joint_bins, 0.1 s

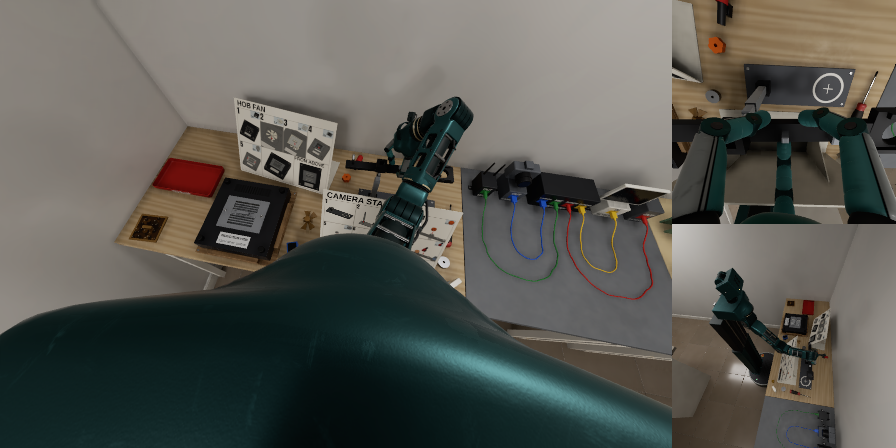R joints 21 44 74 42 -106 114, 593 -120 1093, 0 0 -100, -49 -87 0, 37, tips 0 -27 152, 25 14 151, -22 13 152. Torso joints 819. Base. Camera 89 10 1691, 40 7 -91, 17 -99 0

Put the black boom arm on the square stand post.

128 128 127 128 129 128 39 128 128 128 128 128 128 128 128 128 128 128 128 128
